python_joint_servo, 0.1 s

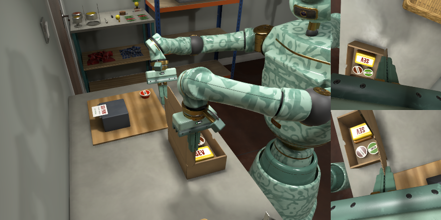R joints 93 30 -62 74 128 -109 -3, 616 -131 1020, 7 44 -89, 99 -16 0, 1. L joints 112 16 -89 51 -128 124 -98, 641 164 1046, 1 0 -100, 100 1 1, 1. Torso joints 262. Base. Camera 901 657 1575, -28 -76 -58, -93 37 -4
right.servo_j([1.619, 0.521, -1.087, 1.284, 2.232, -1.899, -0.056])
right.gripper.move(0.001)
left.servo_j([1.959, 0.288, -1.549, 0.884, -2.229, 2.164, -1.712])
left.gripper.move(0.001)
torso.move(0.262)
base.move(0.000, 0.000, 0.000)

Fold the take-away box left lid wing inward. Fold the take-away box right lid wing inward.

right.servo_j([1.616, 0.601, -1.133, 1.500, 2.097, -1.766, 0.262])
right.gripper.move(0.000)
left.servo_j([1.945, 0.326, -1.515, 0.977, -2.261, 2.186, -1.405])
left.gripper.move(0.000)
